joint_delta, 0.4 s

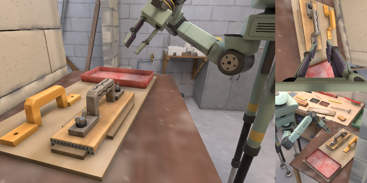R joints 26 110 -53 125 -86 88 6, 547 317 1107, 44 45 -78, 85 6 52, 32. Torso joints 618. Base. Camera 282 803 1169, 42 -82 -38, -89 -46 2

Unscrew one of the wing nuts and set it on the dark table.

R501499500500499500499500 B511494496
